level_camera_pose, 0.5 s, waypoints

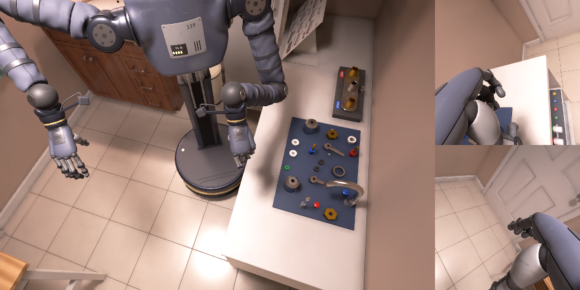R -495 688 351, 0 100 0, 21 0 -98, 96, tips 15 -12 123, 21 106 124, 4 106 125, -13 107 122, -28 104 102. L 3 750 368, 0 100 0, -18 0 98, 28, tips 16 -16 108, 16 -74 108, 6 -44 74, -10 -40 66, -21 -39 60. Base. Camera 1011, -7 87 48, 100 8 0
R376672338500600500521500402096t500500500i500500500m500500500r500500500l500500500 L501687342500600500482500598028t500500500i500500500m500500500r500500500l500500500 B500500500

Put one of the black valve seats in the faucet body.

L528697347500600500484500599018t500493499i500503500m500500499r500499500l500499500
